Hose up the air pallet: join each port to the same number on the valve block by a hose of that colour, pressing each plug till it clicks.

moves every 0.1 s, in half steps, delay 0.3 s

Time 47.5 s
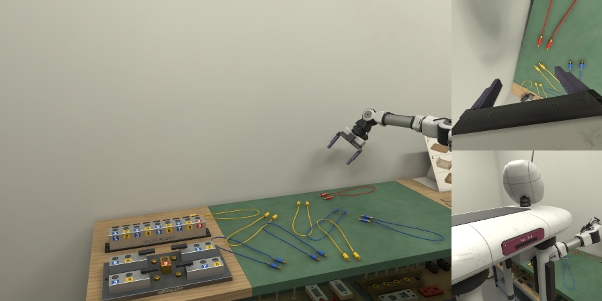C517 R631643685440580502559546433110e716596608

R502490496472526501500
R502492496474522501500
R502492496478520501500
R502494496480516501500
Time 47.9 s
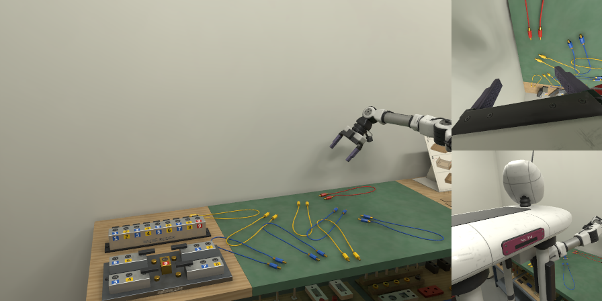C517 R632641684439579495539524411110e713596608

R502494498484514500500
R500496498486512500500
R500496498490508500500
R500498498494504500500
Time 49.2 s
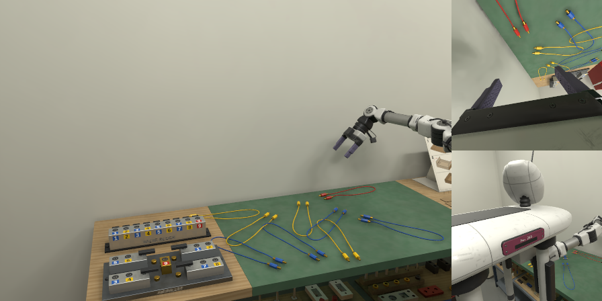C517 R633641683437577488518500402110e710597609

R516592502500500500460
R510592504500502500460e504542502
R500584504500502500463e492534504
R486566500
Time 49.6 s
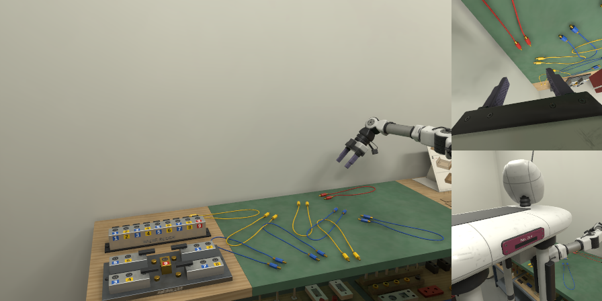C517 R637659683437576488518500402062e716609609

R478548499
R480528499
R486518498
hold
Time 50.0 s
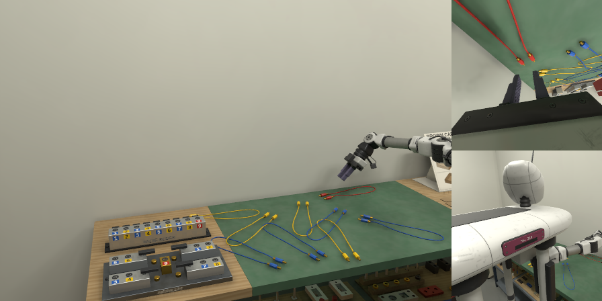C517 R634674683436576489517500402025e713616610

R498502500
hold
hold
R492508494500498500500
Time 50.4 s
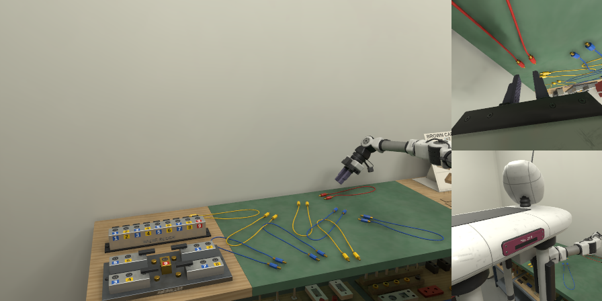C517 R633676683436576489517500401025e711618610

R482518488500496500500
R472530483498490504500
R467536479498486508500
R465542477498486510500
R465542479498486508500
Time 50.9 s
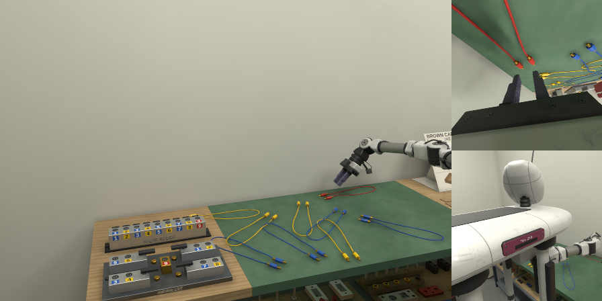C517 R630679681436576487520500402025e710619610

R474542485498490504500
R482536490500494502500
R492526496500498502500
R496516498
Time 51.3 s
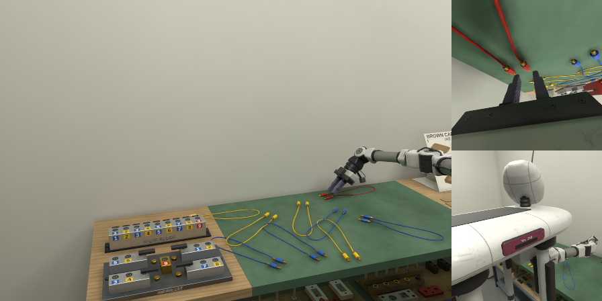C517 R623687676433572479530500405025e703626610

R496508500
R498506500
hold
R500502500
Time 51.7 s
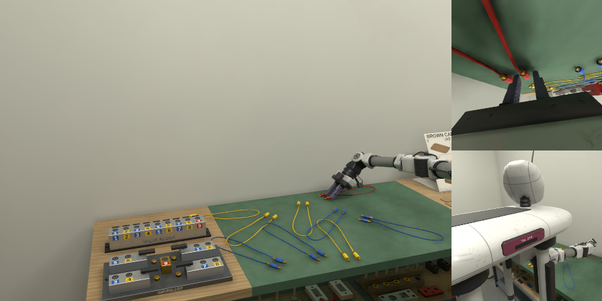C517 R621692676433571478531500405025e698631609

R500500500500500500474
hold
hold
hold
hold
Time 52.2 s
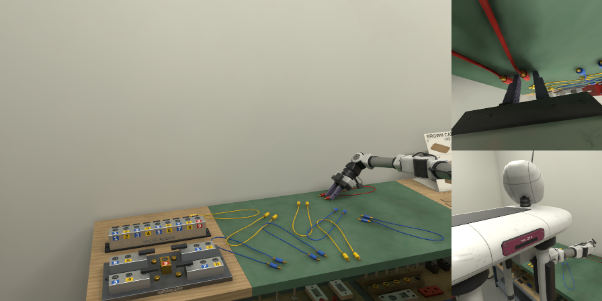C517 R620693676433571478531500405025e697631609

hold
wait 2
R500486498
R500468498
R502448494502496496500e522460505
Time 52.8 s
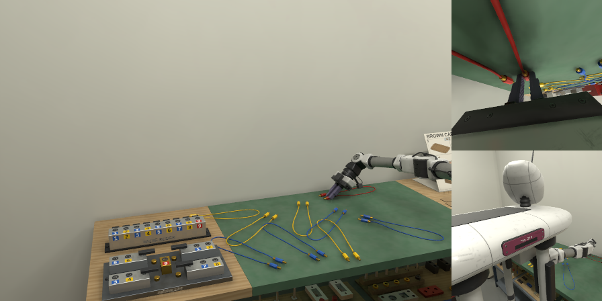C517 R620693676433571478531500405012e697631609

R502434488504492492500e522444507
R506424484506486484500
R507420480507480478500
R509420480509478476500
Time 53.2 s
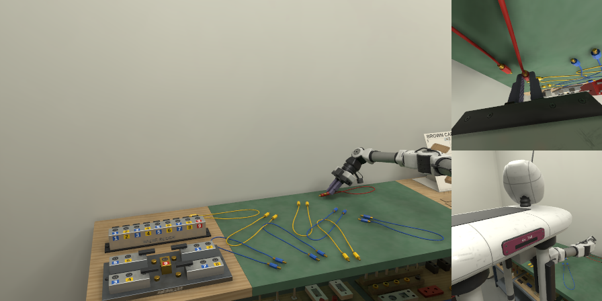C517 R621683674436573478534501406012e702623610

R509424480511478474500
R510424486513478474500
R510424490515476476500e474432493
R512426494515478476500e470434491
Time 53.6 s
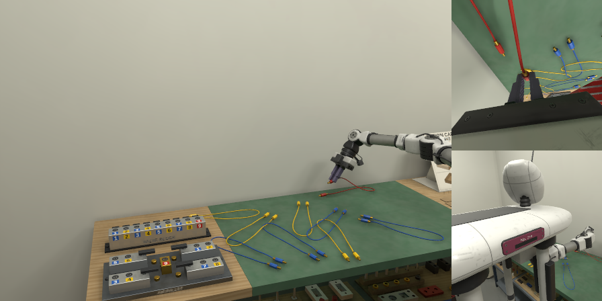C517 R623668670451583475546500411012e702612611

R510426496515478476500e468440487
R512428498517478478500e474444487
R512430500519478477500e478448485
R512430504519478477500e475452481
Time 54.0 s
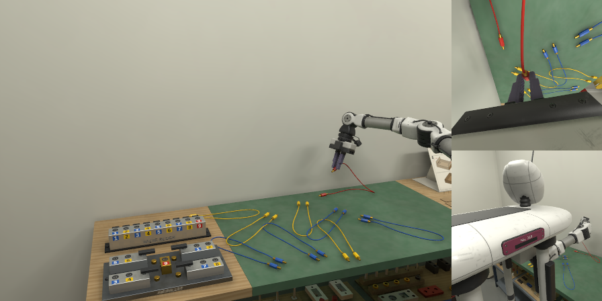C517 R625652668472594479561500420012e697598609

R510428506519480479500e476452483
R510430510521480479500e479454479
R510432512524478481500
R508432514524480481500
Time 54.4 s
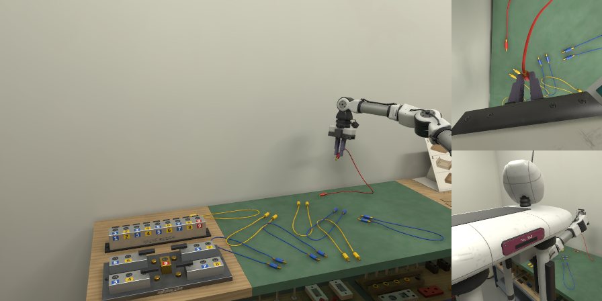C517 R628634669492599491574500433012e690584605

R506432516524480481500
R506432518526480483500e494472486
R505434520526480485500e502484492
R503436522526480485500e502492494
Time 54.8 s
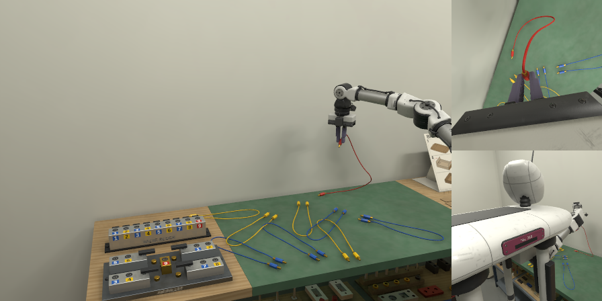C517 R630621672505600507583500444012e688577602

R503436522528480485500e504490496
R503434520528480487500e512488496
R503434520530480489500e518490500
R504436518530482489500e524492499
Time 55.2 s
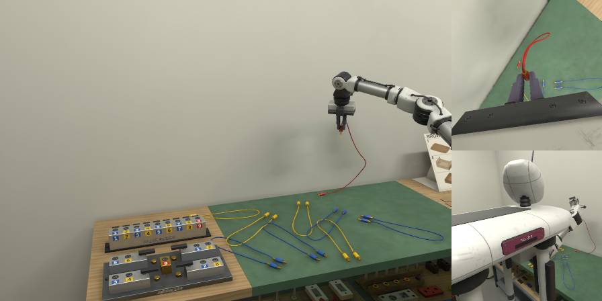C517 R631605677514594530591500459012e687572600

R506438514530482489500e530494501
R508438510530480491500e540498503
R508438506530480493500e544502505
R510438506530482493500e544508507
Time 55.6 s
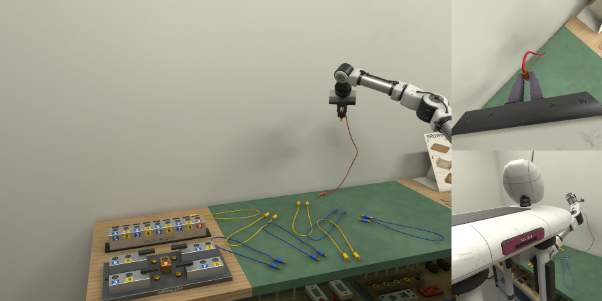C517 R631592680515585550596500471012e690571599

R510438506530482495500e542512509
R510440506530480497500e544514507
R510440506532482497500e544514505
R510440506532482497500e542518505
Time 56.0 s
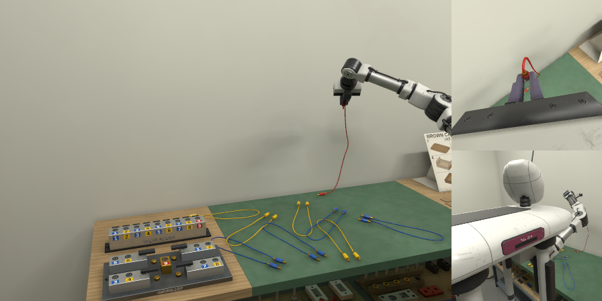C517 R633579682510571570599499486012e699571600

R508440506532482499500e540522507
R510440506530482501500e538524507
R510440506530482501500
R510442506532482503500
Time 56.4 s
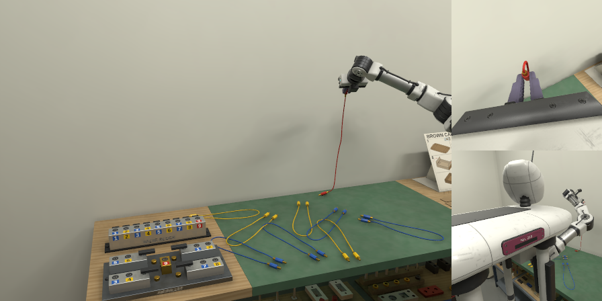C517 R636563683499550587600500502012e711575602

R510440504532482503500
R510440504532482505500
R510442504530482505500e540512495
R508446504524486505500e530506493
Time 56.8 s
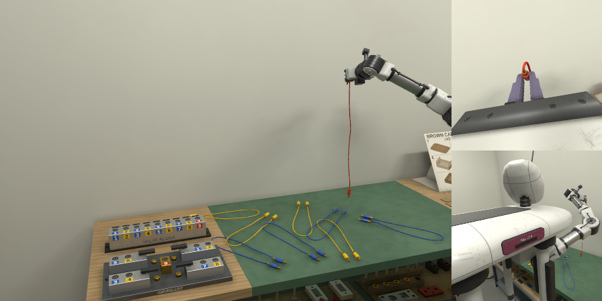C517 R638552684487531594599500513012e718578602

R508450504518490504500e516500496
R506464504510494502500e508498496
R504476502
hold
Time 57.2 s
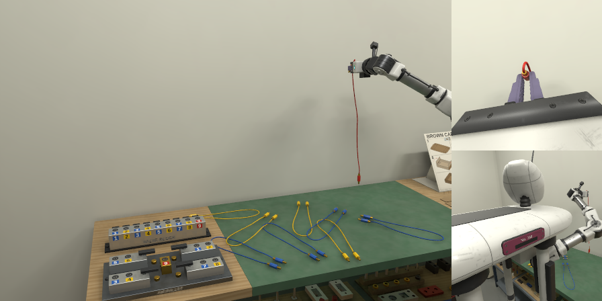C517 R640540685475512596597500525012e725580601

R500496500
hold
hold
hold
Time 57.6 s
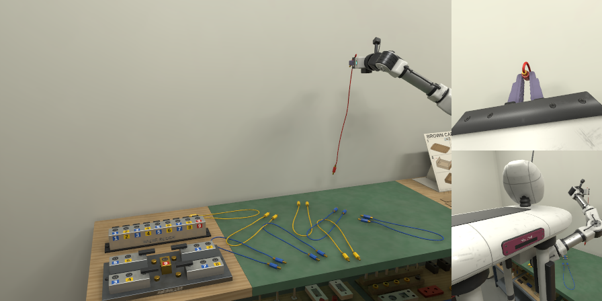C517 R641535685474509596596499527012e726579600

hold
hold
hold
hold
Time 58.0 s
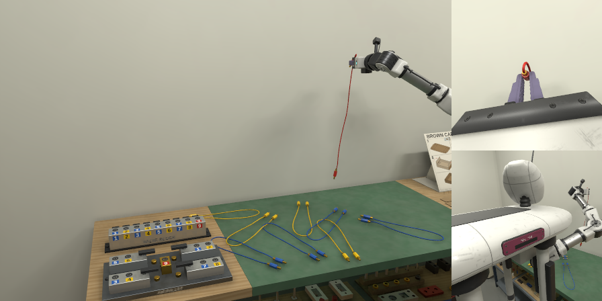C517 R641535685474509596596499527012e726579600

hold
hold
hold
hold
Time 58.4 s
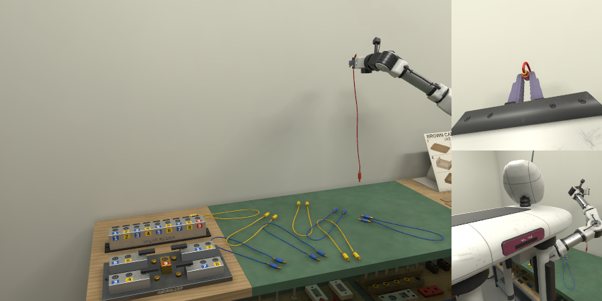C517 R641535685474509596596499526012e726579600

hold
hold
hold
hold
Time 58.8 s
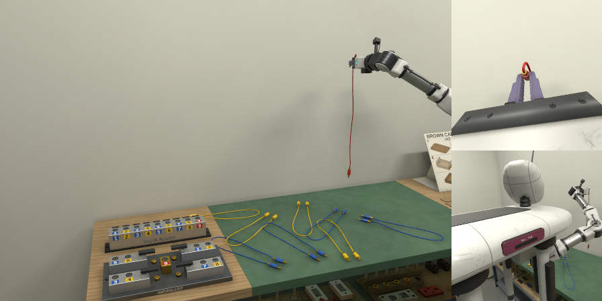C517 R641535685474509596596499526012e726579600

hold
hold
hold
hold
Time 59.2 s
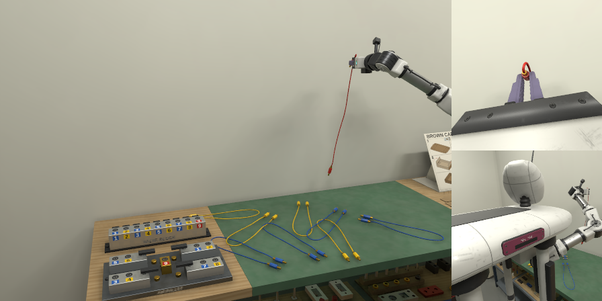C517 R641535685474509596596499527012e726579600

B500501500
B499504500
B499508500
R498500498502500500500 B500512500
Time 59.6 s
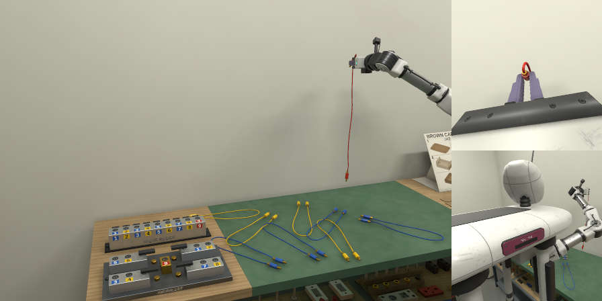C517 R641535685474509596596499526012e726579600

B500515500
B500519500
B499522500
R498498498 B499525499
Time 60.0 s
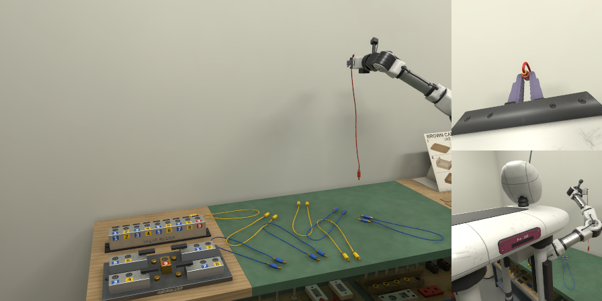C517 R637535684474508596596499527012e723579599

B499528499
B500531500
B500533500
B499535500
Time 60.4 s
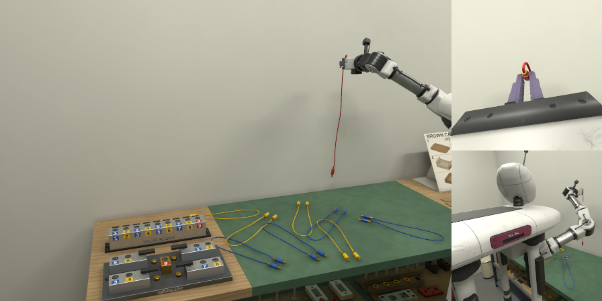C517 R628535681474508596596499526012e714580597

B499537500
B499540500
B499541499
B499542499
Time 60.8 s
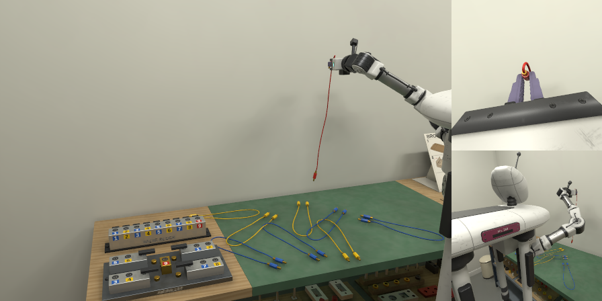C517 R613535677474508596596499526012e701579592

B499543500
B499544500
B499545499
B499545499
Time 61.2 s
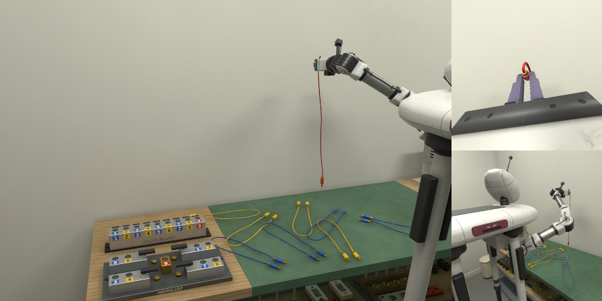C517 R596535672474508596597499526012e684579587

B499544500
B499543500
B499543500
B499542499
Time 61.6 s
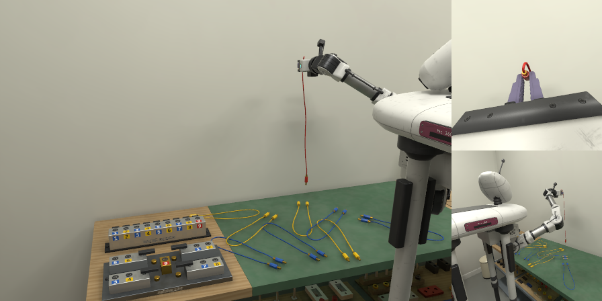C517 R575535665474508596597499526012e661579580

B499540499
B499538500
B499536500
B499534500
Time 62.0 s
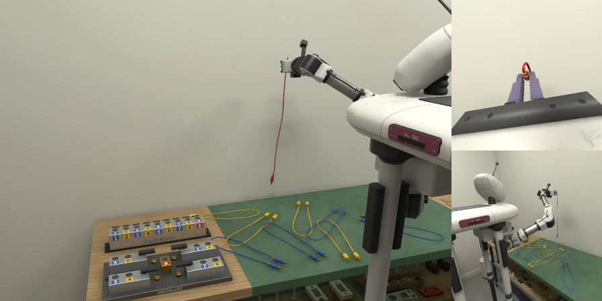C517 R558535660474508596597499526012e643579575

B499532500
B499529500
B499526499
B500523499
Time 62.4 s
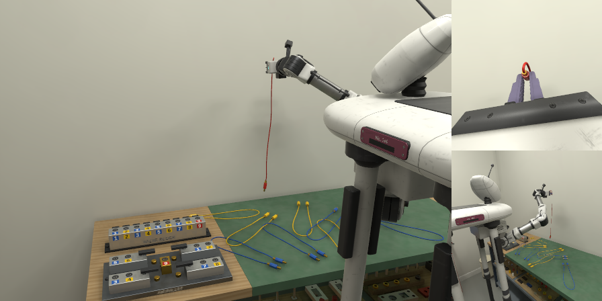C517 R545535656474508596597499526012e632579571

B500520500
B500516500
B499513500
B499509500
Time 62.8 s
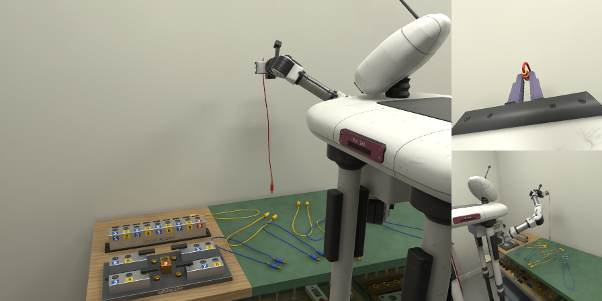C517 R535535653474508596597499526012e621579568

B500506500
hold
hold
hold
